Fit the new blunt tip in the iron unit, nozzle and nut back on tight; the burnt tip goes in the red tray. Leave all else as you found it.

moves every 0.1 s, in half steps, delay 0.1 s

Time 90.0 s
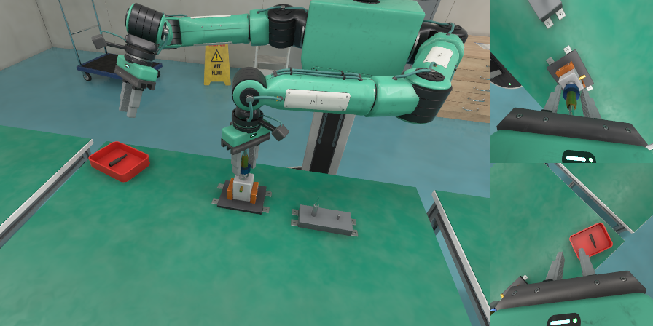C539 R430595415470591470429500570030e437574519 L506620392500600499429500430039e599567399

L501498502503388500500e494506505
L503498500500388500500
L503498500500390500500e493502504
L503498503500390500500
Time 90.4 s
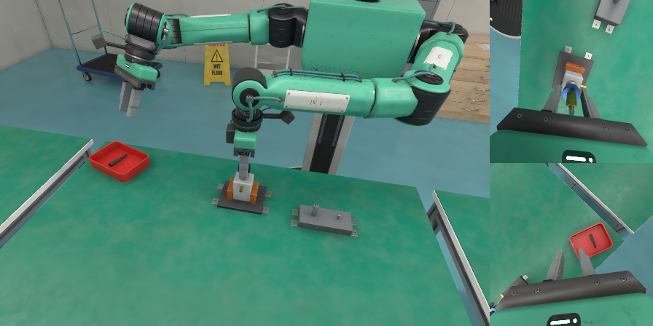C539 R430595415470591470429500570030e437573520 L506620392500600500503500400039e599568399

L503496503500388500500
L503498503500388500500e495500504
L503500500500388500500
L503498500501388502500
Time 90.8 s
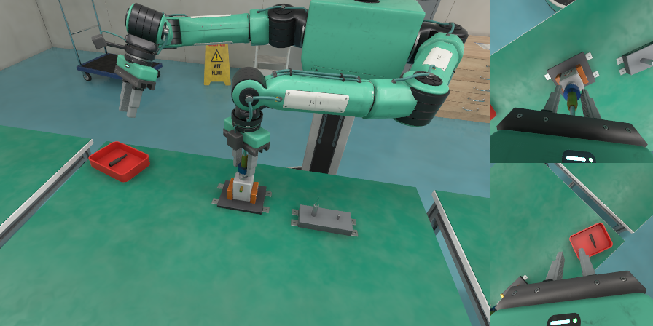C539 R430595415470591470429500570030e437573519 L506620392500600499575499434039e599569400

L504496502501388502500
L504498502500388500500e495504504
L501498502500388500500
L501498502501388502500
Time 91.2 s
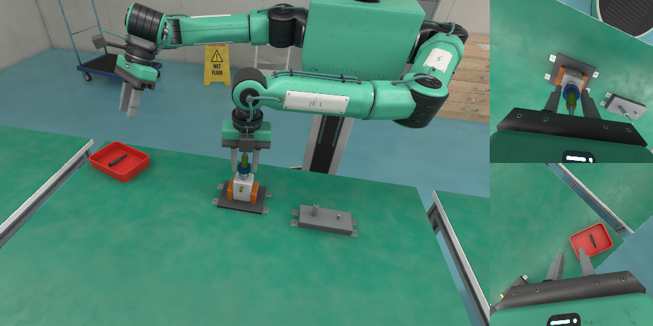C539 R430595415470591470429500570030e437573519 L506620392500600499599500510039e599570400

L504498502501388502500e498504501
L506498500500388500500
L503496500500390500500
L501498502500396500500
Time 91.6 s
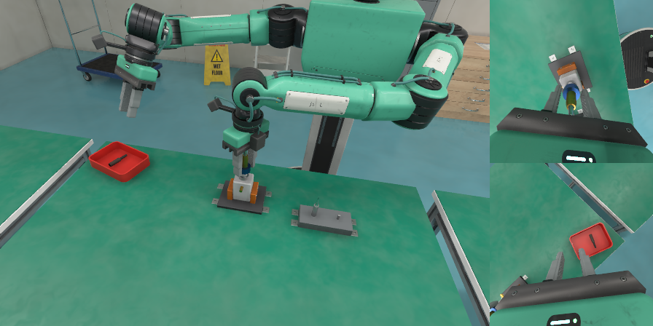C539 R430595415470591470429500570030e437574519 L506620392500600500560500580039e599570400

L501498502500434500500
L503498503500476500500
L504498502500496500500
L504498502500500500484
